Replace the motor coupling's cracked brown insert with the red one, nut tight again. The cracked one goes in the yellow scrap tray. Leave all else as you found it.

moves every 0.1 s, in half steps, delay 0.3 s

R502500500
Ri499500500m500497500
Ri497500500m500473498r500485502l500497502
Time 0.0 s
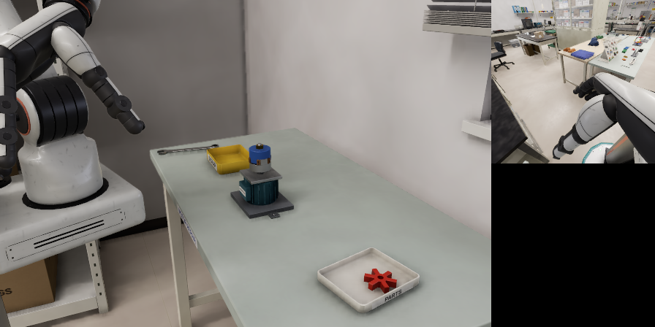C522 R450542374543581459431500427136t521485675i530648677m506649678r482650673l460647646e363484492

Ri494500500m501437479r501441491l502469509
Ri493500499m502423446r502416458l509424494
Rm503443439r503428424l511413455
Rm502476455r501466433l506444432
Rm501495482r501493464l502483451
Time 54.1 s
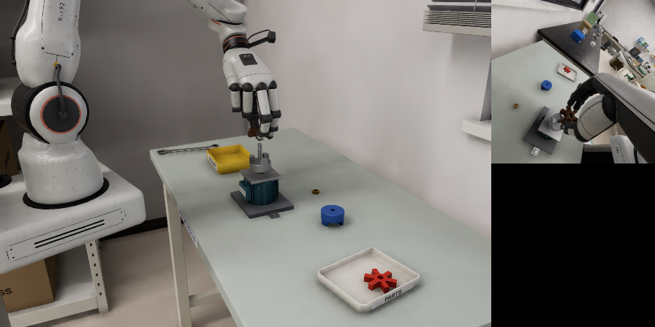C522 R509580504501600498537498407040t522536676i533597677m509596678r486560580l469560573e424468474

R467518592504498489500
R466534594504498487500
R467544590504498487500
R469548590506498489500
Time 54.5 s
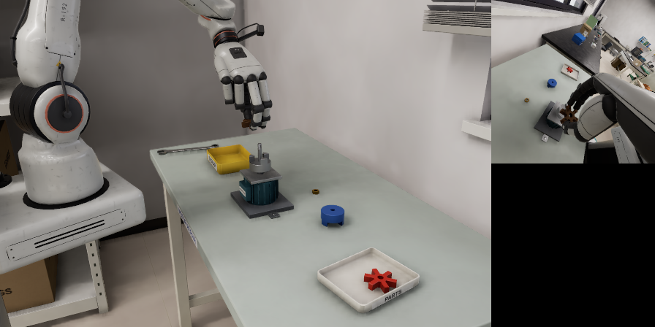C522 R504579521509600500538497408040t522536676i533597677m509596678r486560580l469560573e423469479

R467552590506496489500
R467552588506496489500
R467552588506496489500
R469552588506496489500
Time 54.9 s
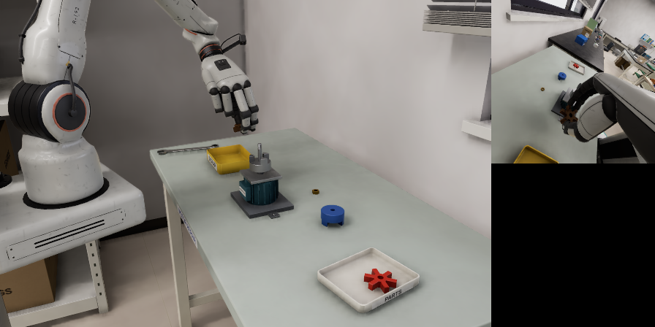C522 R498588538517598502539495408040t522536676i533597677m509596678r486560580l469560573e425473489

R470554587508496488500
R472556583508498488500
R475564568506496489500
R481570549506496489500
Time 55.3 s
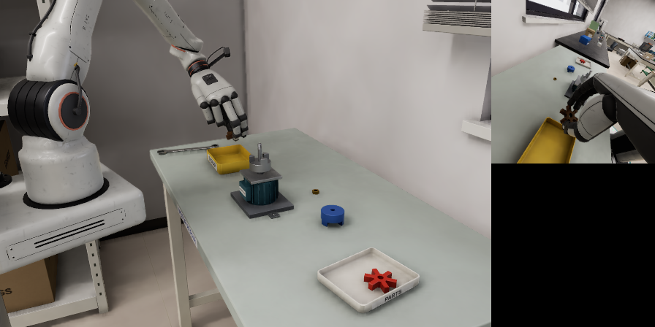C522 R491601561528596505540493409040t522536676i533597677m509596678r486560580l469560573e425483508

R490568522506496491500
R495560505505498495500
R499544496504498497500
R501528496
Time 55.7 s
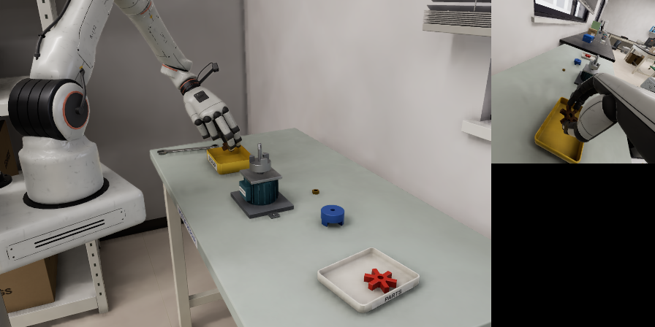C522 R487613572535593508541492409040t522536676i533597677m509596678r486560580l469560573e424491518

R499514496
R499502496
hold
hold
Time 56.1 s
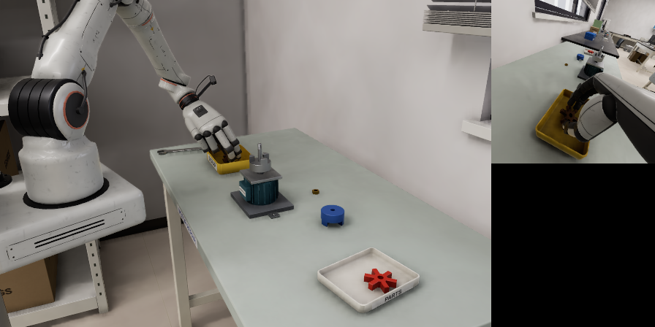C522 R487622573537592509542493409040t522536676i533597677m509596678r486560580l469560573e424496523

Rt500513497i500495499m500491497
Rt500504499i500498500m500497499
Rt500499500i500501500m500501500
Rt500499500i500502500
Rt500499500i500502500m500502500
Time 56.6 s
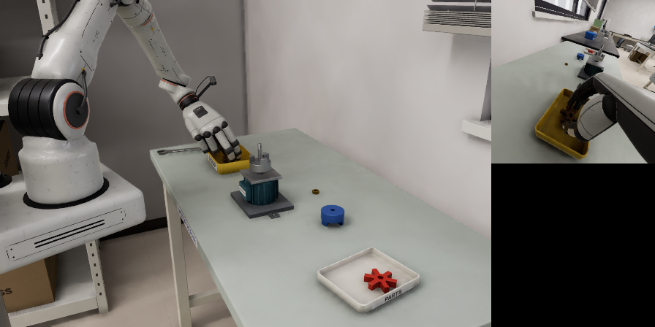C522 R487622573537592510542493409040t522536676i533597677m509596678r486560580l469560573e424496523

Rt500498500i500503500m500502500
Rt500494500i500506500m500507500r500499502l500499502
Rt500493500r501496504l500500504
Rt500495500m500505499r500498508l500498505
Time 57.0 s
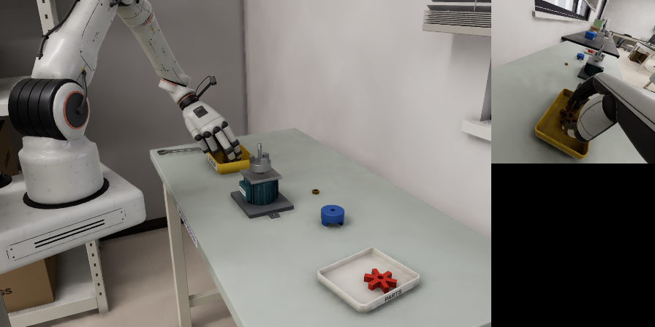C522 R487622573537592510542493409043t522534676i533599677m509598679r486560580l469560573e424496523

Rt500498500r500499506l501497508
Ri500500501r500500505
Rr500500503l501500504
R500500498t500501500r500500503l501500503
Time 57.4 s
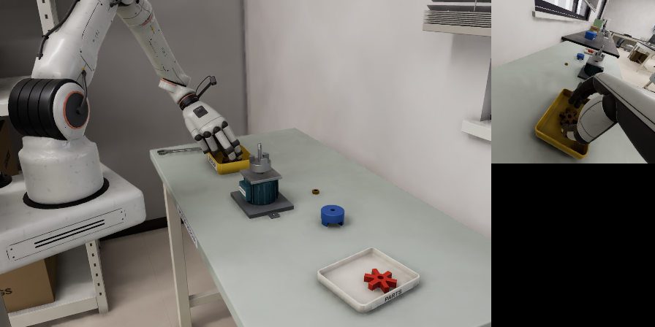C522 R487622573537592510542493409056t521527676i533605677m509605678r486557584l468559576e424496523

R500504498r500500503
R500506498r500500503
R500508498r500500503l500499501
R499508496
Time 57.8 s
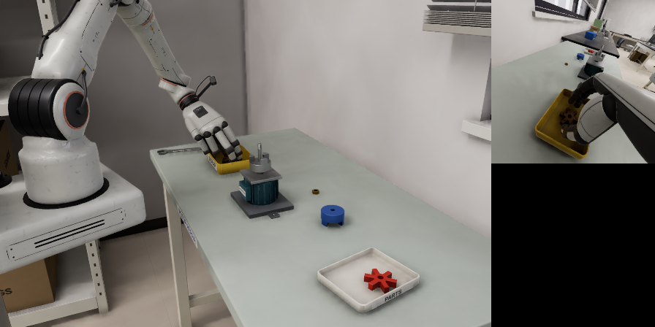C522 R487622573537592510542493409057t521527676i533605678m509605678r486557590l469557583e424496523

R499506496
R501502496498500502500t499499501
R502490498497500507500
R504474497496502513500
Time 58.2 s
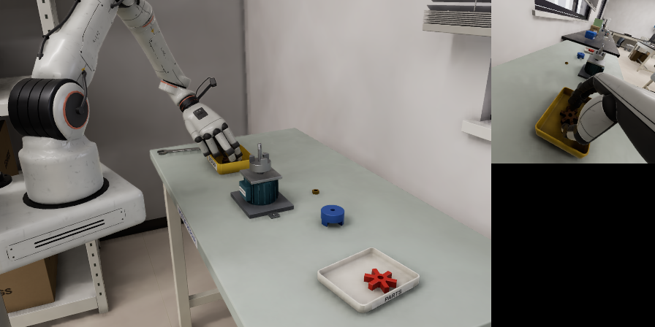C522 R487624573537592510542493409055t522529676i533605678m509605678r486557593l469555585e425497524

R506450499494502524500
R508434498494502530500
R506440499495500525500
R504458499495500517500
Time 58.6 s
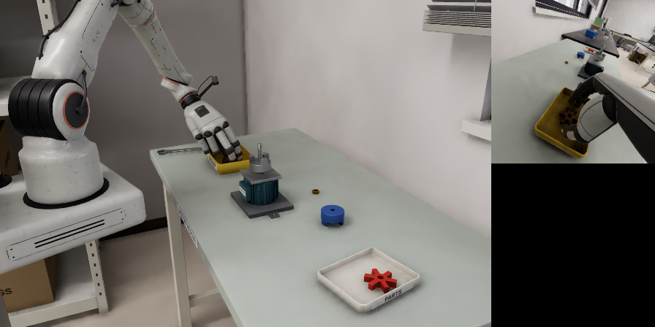C522 R487622573532594509542494409056t521527677i533605678m509605678r486557594l469555585e425496522

R502478500498500509500
hold
hold
hold
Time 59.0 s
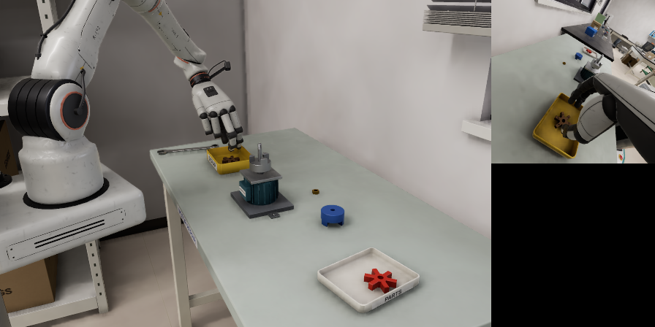C522 R487610573514599505542498409056t521527677i533605678m509605678r486557594l469555585e428492517

R507492486502496502500t500501500m500499501
R517484474507492503500
R532472455511484504500m500499500
R541462441514478507500
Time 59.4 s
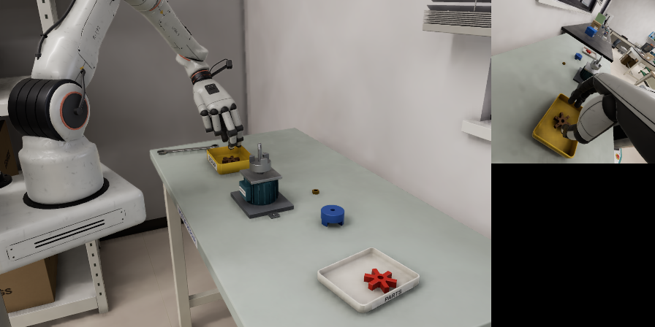C522 R487610573513599504542498409056t521527677i533605678m509605678r486557594l469555585e429492517

R551454429516472509500
R554452424516470509500
R558452421514470511500
R558452423514470511500
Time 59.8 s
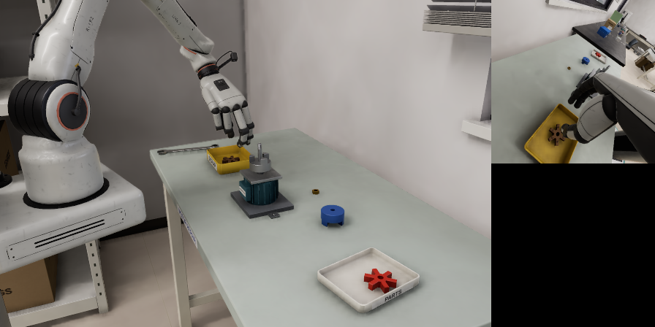C522 R495603563508599515554508416055t521528677i533605678m509604678r486557594l469555585e429482505

R560454421513470512500
R559456419513470512500
R559462417511470512500
R558466413508470511500
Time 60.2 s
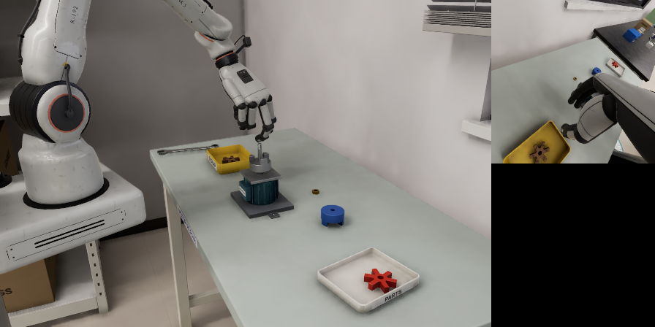C522 R507593547494596527571523434055t521528677i533605678m509604678r486557594l469555585e427472485

R556472413504470509500
R554478412504470507500
R552484410501470506500
R549490407498470502500
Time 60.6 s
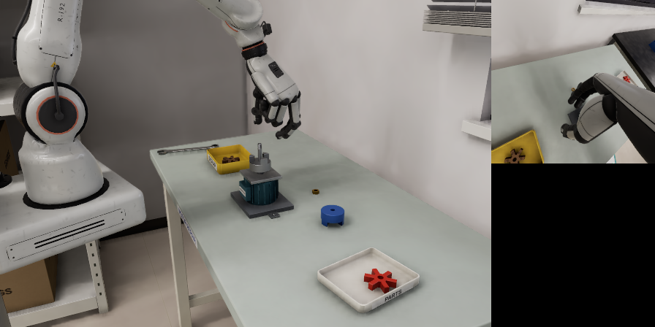C522 R519585529479593531582534454055t521528677i533605678m509604678r486557594l469555585e426469472

R545494409498472500500
R543500408498474498500
R541506406497474496500
R538512405497474495500
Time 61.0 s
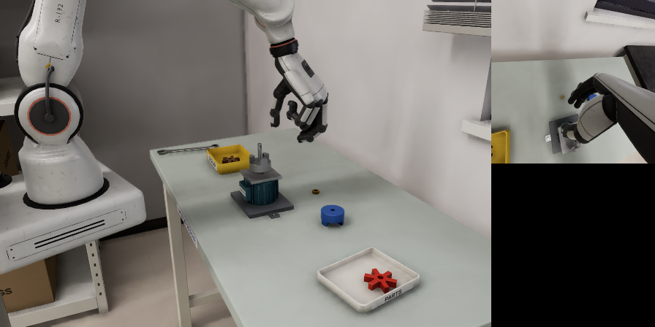C522 R530582509468591525589538473055t521528677i533605678m509604678r486557594l469555585e431469467

R534518404495474493500
R530522404494476489500
R526528407495478487500
R524532407495480487500
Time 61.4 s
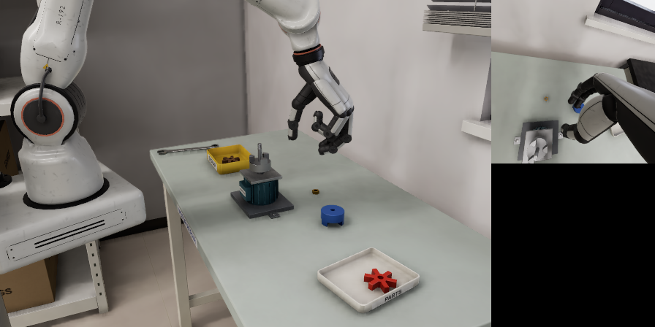C522 R540585489466593517593536491055t521528677i533605678m509604678r486557594l469555585e437471463

R524534406495480485500
R522534408496480482500
R521534408496480482500
R521534408497482484500
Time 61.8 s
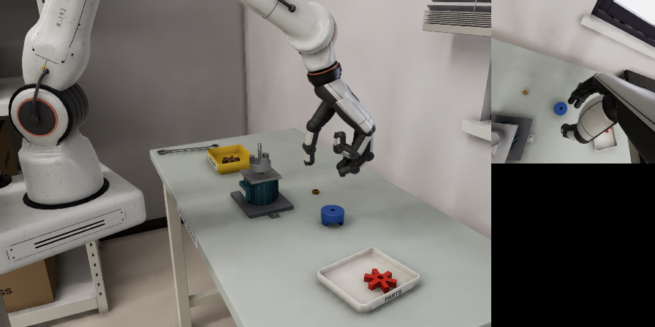C522 R547591468472596508596528506055t521528677i533605678m509604678r486557594l469555585e442473458

R521534408499482484500
R521534408499480484500
R522536406498480482500
R522536408499482484500
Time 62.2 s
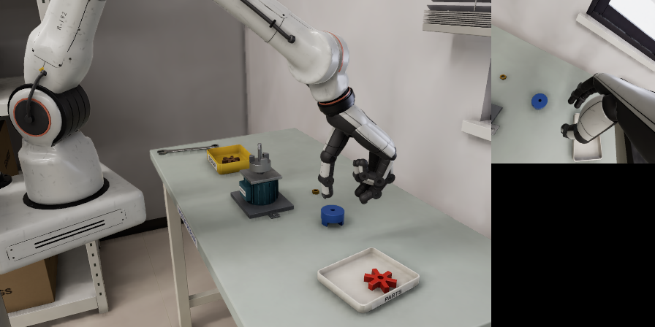C522 R553599447482598503597517520055t521528677i533605678m509604678r486557594l469555585e447475451

R520534416499484486500
R518534427499486486500
R511538451500490490500
R505542473501494494500
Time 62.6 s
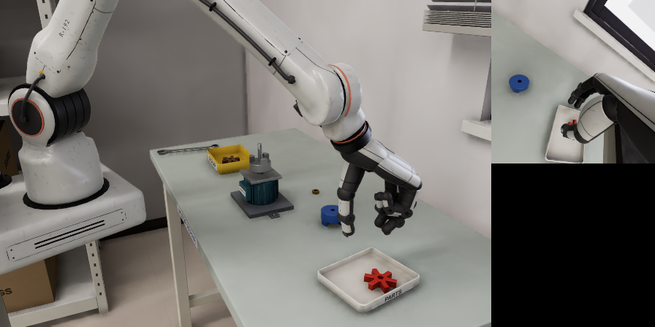C522 R558607426493600500594507533055t521528677i533605678m509604678r486557594l469555585e454481441

R500538492
R498532498
R498516502498500498500
R498504502
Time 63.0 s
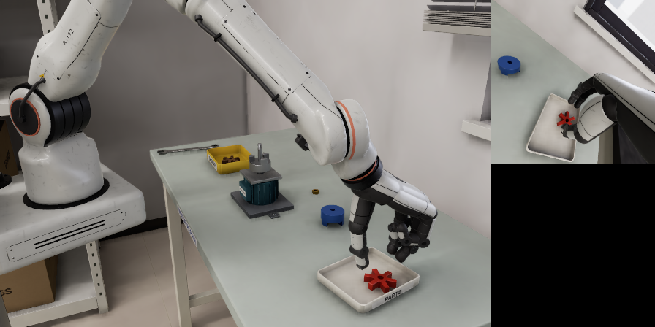C522 R561617417499600501592501540055t521528677i533605678m509604678r486557594l469555585e461489432

hold
hold
hold
hold
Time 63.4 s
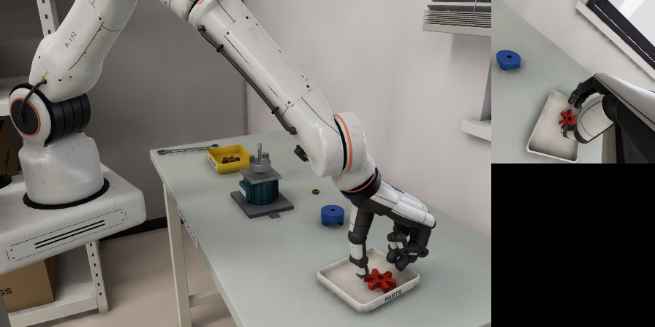C522 R561619417499600500592501540055t521528677i533605678m509604678r486557594l469555585e462490432

R496496503
hold
R498498502
hold
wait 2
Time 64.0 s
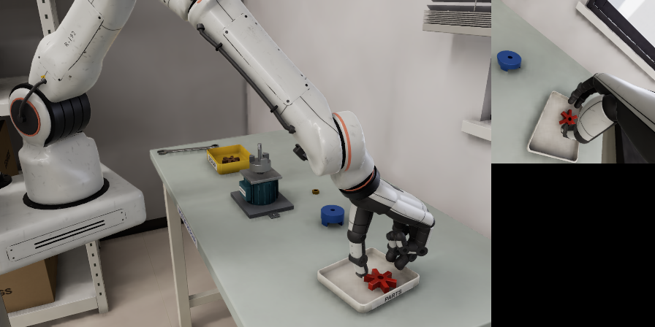C522 R561619417499600500592501540055t521528677i533605678m509604678r486557594l469555585e461489432

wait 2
R495504495
R494512491
R496518493
R497518496
R498520498
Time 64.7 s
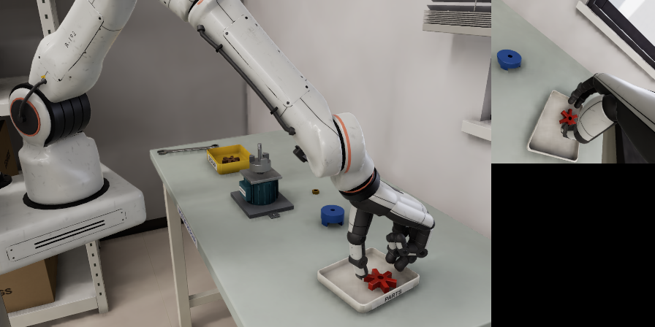C522 R561620416499600500592501540055t521528677i533605678m509604678r486557594l469555585e461490432

R496518501
hold
R496508501
hold
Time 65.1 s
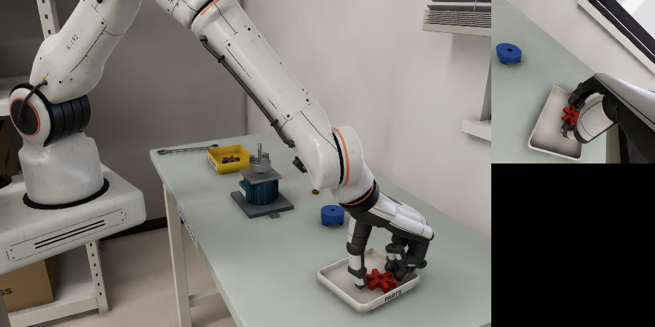C522 R561624415500600500592500540054t521528677i533604678m509604677r486557594l469555585e463492430

hold
R496506501t500507500i500494500m500495501
R496504501t500512500i500489500m500490501
Rt500513500i500487500m500488500
Rt500505499i500498500m500498500
Rt501510497i499497498m500498498r500500497l501501497
Rt501515496i499495498m500497498r500500496l501501496
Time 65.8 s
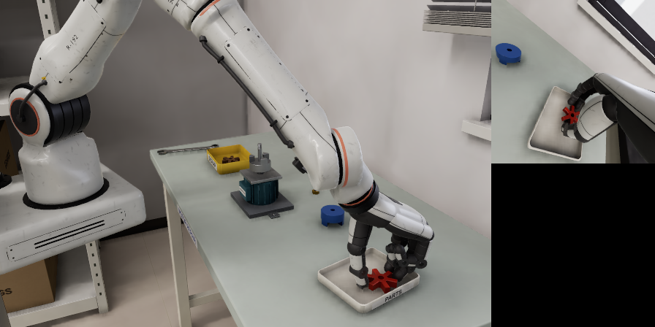C522 R561624415500600500592500540041t521535677i534597678m509597678r486557594l469555585e463492430

Ri499494498m500495498r500500496
Rt501513497i499493499r500500496l501501496
Rt501512497m500494498r500500496
Rr500500496l501501497
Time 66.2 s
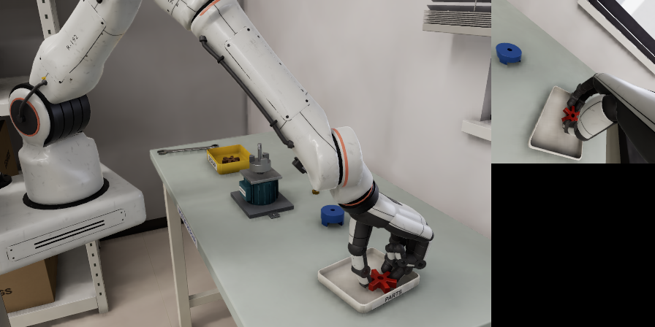C522 R561624415500600500592500540035t521539676i534596677m509595677r486557591l470556582e463492430

Rr500501496l500501497
hold
Ri499496499m500493498r499501496l500501497
hold
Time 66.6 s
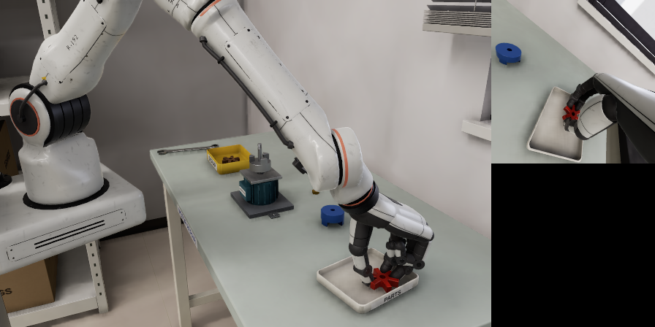C522 R561624415500600500592500540029t522544675i533592677m509595677r486557587l470557578e463492430

Rt500510497r499501497l500501497
hold
R498500500i500500501m500492498r500502498l500501498
R498488500500502502500
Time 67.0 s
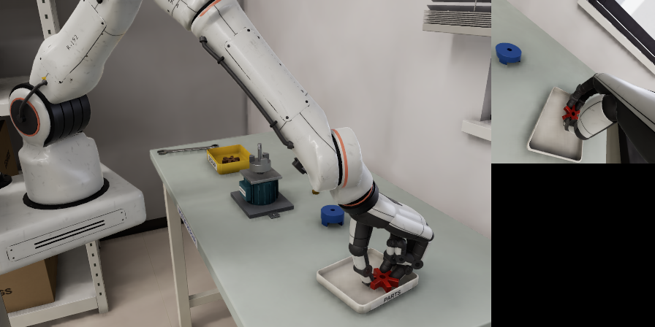C522 R561624415500600500592500540028t522544675i533590677m509595677r486558582l470558575e463492430

R498474500500504502500
R498450502498512502500t499510498i500498499m500491497r500502499
R497434505495520507500
R493424518496526509500
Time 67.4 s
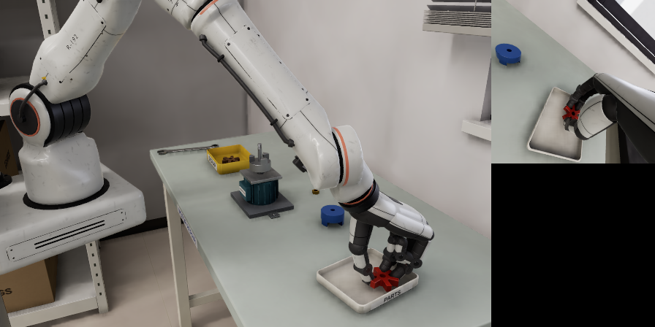C522 R561623415499600500592501539027t522545675i533590677m509595677r486560580l469560572e463492430

R486430531496530511500
R475442548496530513500
R467454560496528513500
R464460566498528511500
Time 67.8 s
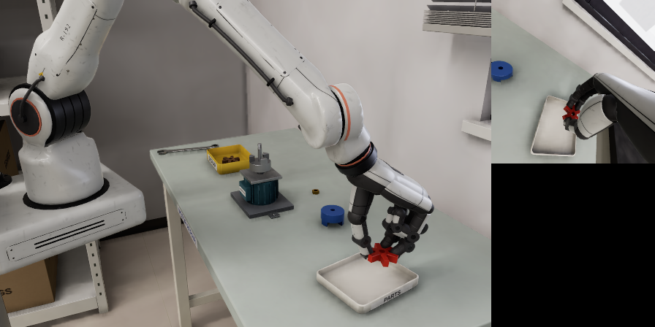C522 R559609418495600499597505524027t522544675i533589677m509595677r486561579l469560572e456484436

R463462571498528511500
R460462573498528511500
R456464576499530506500
R453464581499530504500
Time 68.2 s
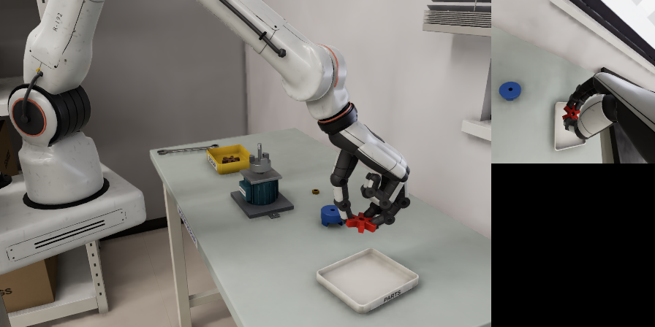C522 R552600430487599500599513501027t522544675i533589677m509595677r486561579l469560572e447476446

R451464583498530502500
R450466585498532500500
R450468585498532498500
R450470585497530496500
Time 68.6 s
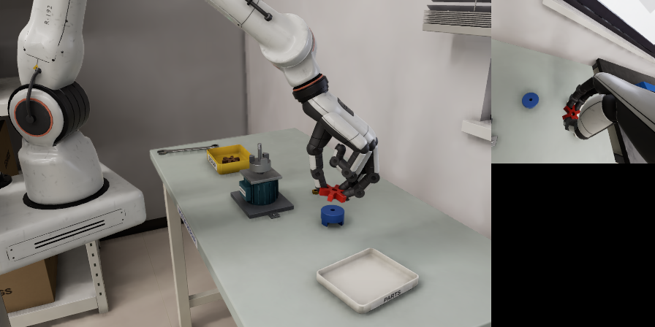C522 R542591450485599504596516476027t522544675i533589677m509595677r486561579l469560572e431469456

R448470588497530496500m500490497
R448470588497530495500
R448472590495530495500
R447474590495530497500
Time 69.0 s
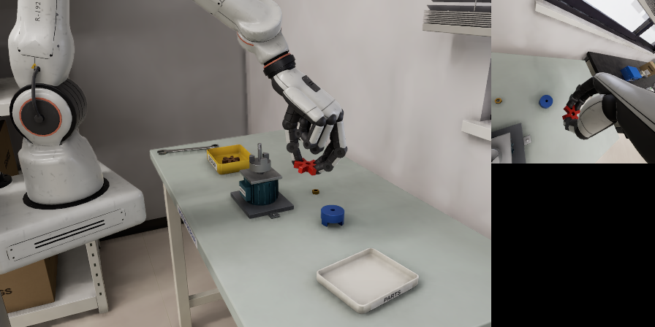C522 R532585466489599506589512457027t522544675i533589677m509595677r486561579l469560572e421466459

R448478590495530497500
R450484587495528497500
R453494583495526497500
R459502569496522499500
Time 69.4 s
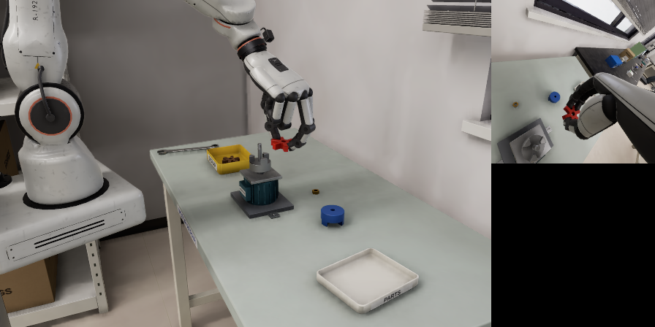C522 R520579487497600504575505434027t522544676i533589677m509595677r486561579l469560572e413465461

R469510551496516501500
R480516533498510502500
R491522514500506502500
R496524503
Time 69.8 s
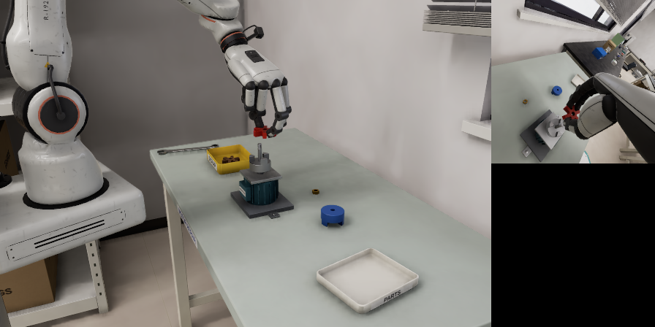C522 R512579502501600500563500423027t522544676i533589677m509595677r486561579l469560572e417466467

R498516498
hold
hold
hold
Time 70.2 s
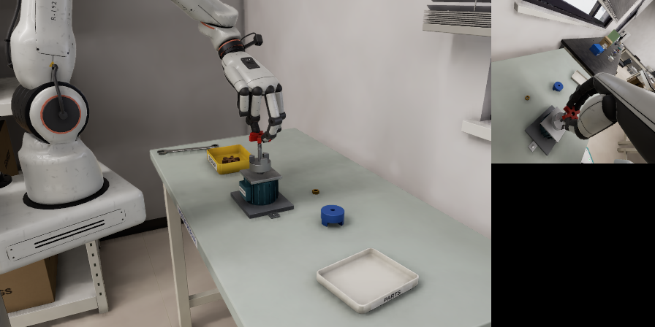C522 R511583504500600500561500421027t522544676i533589677m509595677r486561579l469560572e419467470

hold
R500500498
R499500496
hold
R500498498
hold
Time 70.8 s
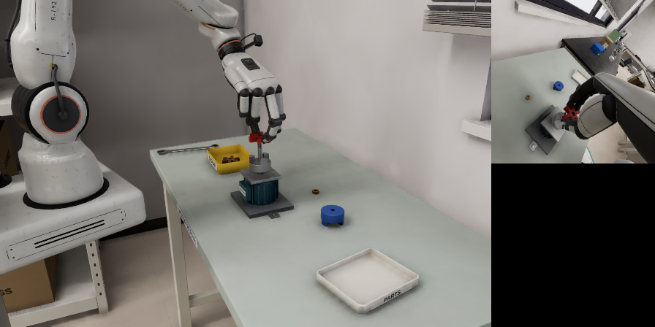C522 R511583504500600500561500421027t522544676i533589677m509595677r486561579l469560572e419467470

hold
R498502500
R497506505t499511497i500500501m500489496
R497508505
R498510502
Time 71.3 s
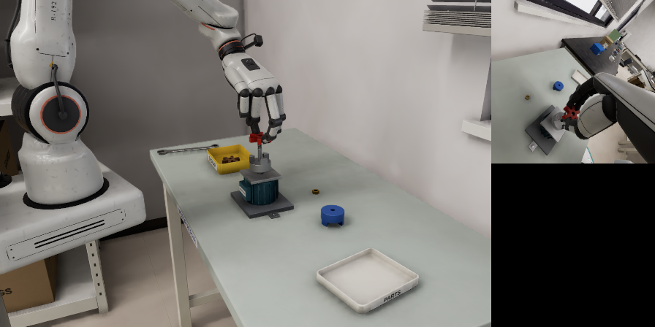C522 R511583504500600500561500421027t522544676i533589677m509595677r486561579l469560572e419467470

hold
R500502498
Rm499490497
hold
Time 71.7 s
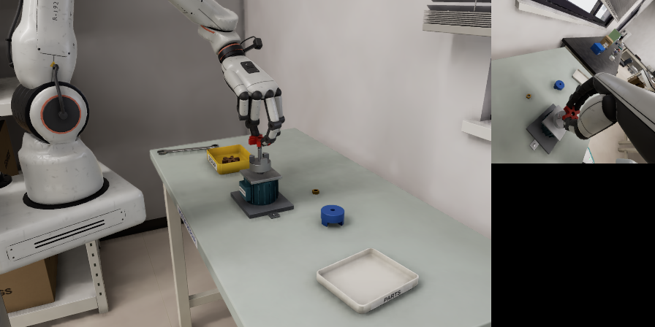C522 R510585505500600500561500421027t522544676i534589678m509595677r486561579l469560572e420467471

Rt499510498
Rt500520494i499494498m500485495r499499501l501499501
R500502500t502533488i498488496m500479492
Rt502535487i498487496m500478491
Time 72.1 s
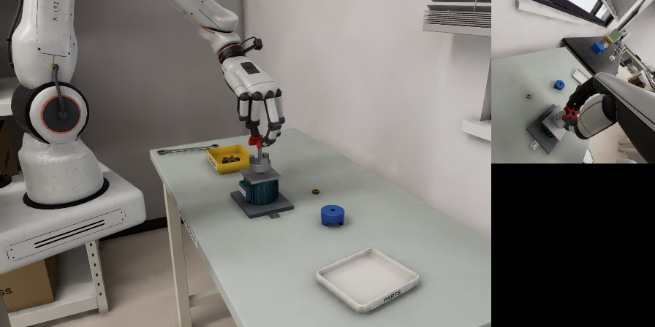C522 R510585505500600500561500421027t522544676i534590678m508595678r486561579l469560572e420467471

R500504498t502535487i498487496m499477491r500501499
R500504498l500501499
R500504500t502535486i498487496
R500504500t502536486m500477491
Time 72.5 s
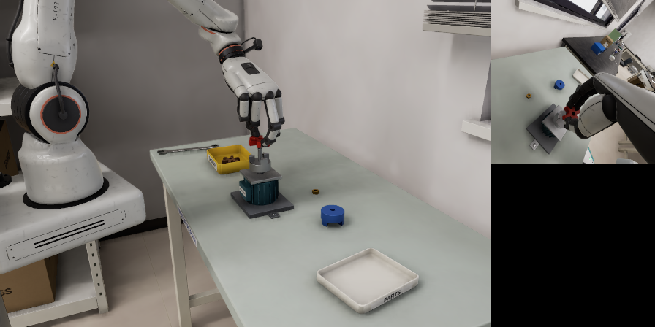C522 R510586505500600500561500421024t522546676i533588677m509594677r485560580l469559573e421467471

R500504500
R500504498
R500504500
R500504500
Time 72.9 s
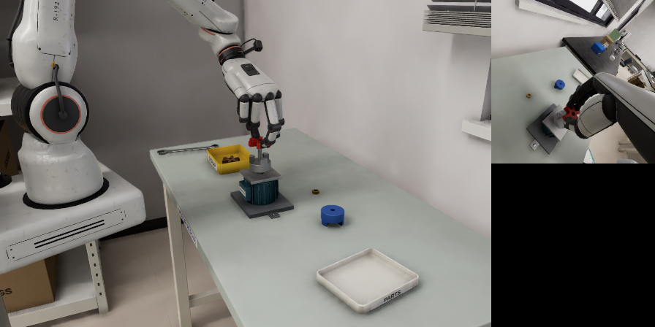C522 R510586505500600500561500421024t522546676i533588677m509594677r486561579l469560572e421467471

R500506500
hold
R500504500
R500504500
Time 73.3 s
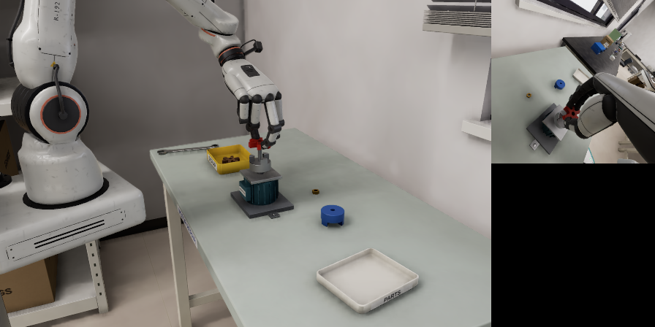C522 R510587505500600500561500421024t521546676i533588677m509594678r486561579l469560572e421467471

R500506500
R500506498
R500506498
R500508500
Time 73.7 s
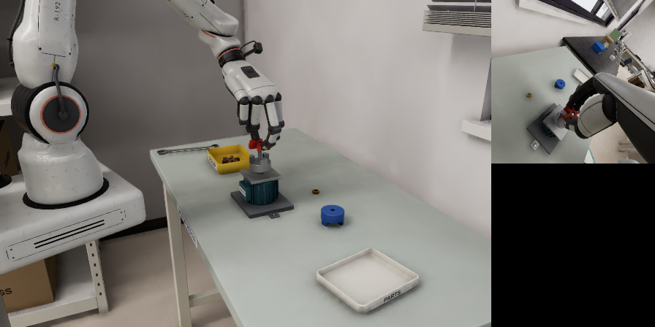C522 R510588505500600500561500421024t521546676i533588677m509594678r486561579l469560572e421467472

R500512500t503536486m499476490
R500512500
R500512500
R500510500
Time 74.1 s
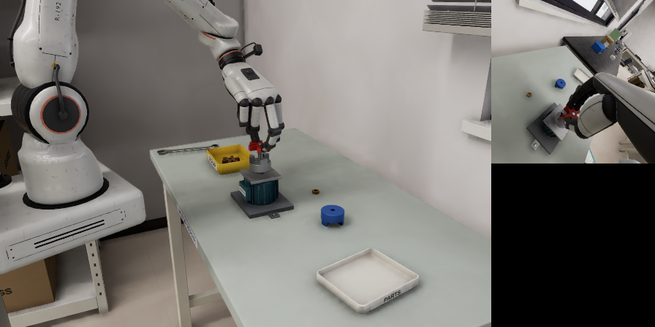C522 R510590505500600500561500421024t522546676i533588677m509594678r486561579l469560572e422468472

hold
hold
R500502500
R500510500
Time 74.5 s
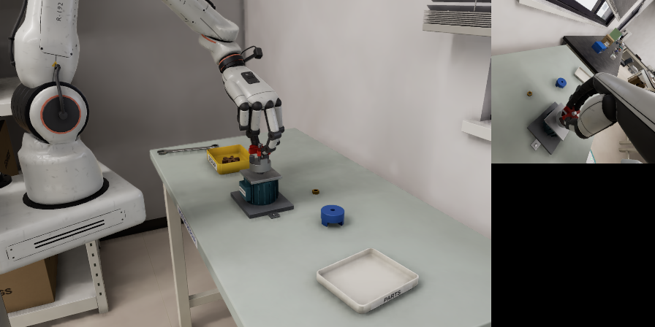C522 R510591505500600500561500421024t522546676i533588677m509594678r486561579l469560572e423468473

R500516498500502500500
R500518500
R500516500
hold
hold
